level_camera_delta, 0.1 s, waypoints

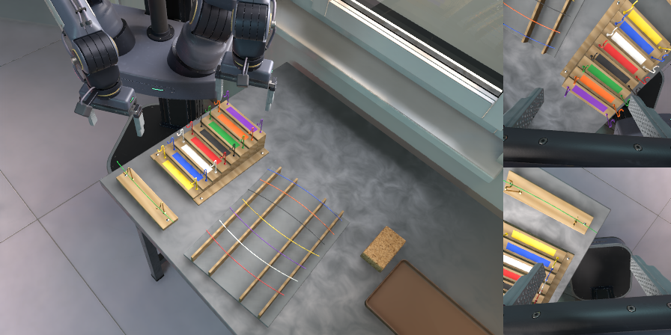R -266 807 664, 0 100 0, -98 0 22, 110. L 40 751 718, 0 100 0, -98 0 22, 110. Camera 1001, 6 82 57, 100 -8 0

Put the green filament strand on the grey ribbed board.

L500500500500500500460
